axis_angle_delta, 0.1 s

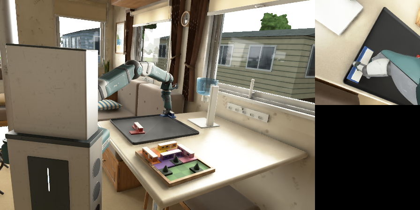R 686 -312 51, 57 22 -80, -74 -30 -61, 0, tips 60 45 114, 21 42 116, 5 43 114. Base. Camera -710 -370 449, 97 8 -25, 10 -99 7

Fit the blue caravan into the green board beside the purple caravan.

position: -1.6 -0.3 2.7; rotation: -0.01 -0.01 -1.00 1.0; thumb: -0.5 0.4 0.0; index: 0.0 -0.1 0.0
base: 0.0 0.0 0.0
